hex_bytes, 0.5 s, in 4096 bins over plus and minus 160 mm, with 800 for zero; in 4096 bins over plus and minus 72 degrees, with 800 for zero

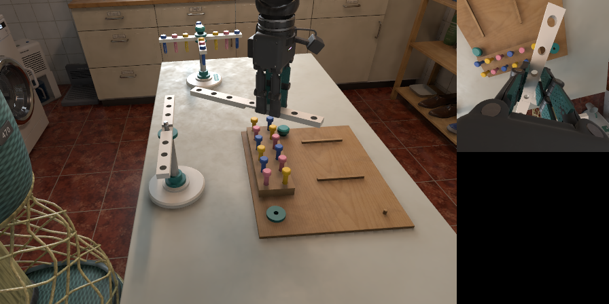R 81 329 581, 1 100 0, -49 0 -87, 24. Base. Camera 573, -2 62 79, 100 2 0

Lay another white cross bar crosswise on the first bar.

4D297E7638047FE5ABFFF800800800
